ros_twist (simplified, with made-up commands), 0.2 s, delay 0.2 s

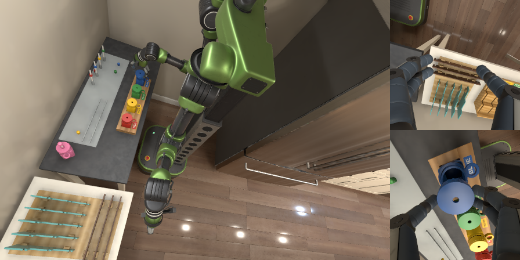R 363 -200 995, -6 -1 -100, -97 24 5, 52, tips 0 -35 145, 12 34 147, -12 34 147. L 117 631 1151, 0 0 -100, -22 97 0, 70, tips 0 44 146, 12 -43 147, -12 -43 147. Base. Camera 213 655 2012, -24 -46 -85, -94 -13 33

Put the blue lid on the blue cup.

right_twist: {linear: {x: -0.010, y: -0.030, z: -0.055}, angular: {x: 0.02, y: -0.05, z: 0.16}}
right_gripper: {position: 0.037}
right_thumb: {thumb_x: 0.000, thumb_y: 0.000, thumb_z: 0.000}
right_index: {index_x: 0.000, index_y: 0.000, index_z: 0.000}
right_middle: {middle_x: 0.000, middle_y: 0.000, middle_z: 0.000}
left_twist: {linear: {x: 0.000, y: 0.000, z: 0.000}, angular: {x: 0.00, y: 0.00, z: 0.00}}
left_gripper: {position: 0.070}
left_thumb: {thumb_x: 0.000, thumb_y: 0.000, thumb_z: 0.000}
left_index: {index_x: 0.000, index_y: 0.000, index_z: 0.000}
left_middle: {middle_x: 0.000, middle_y: 0.000, middle_z: 0.000}
cmd_vel: {linear: {x: 0.000, y: 0.000}, angular: {z: 0.00}}
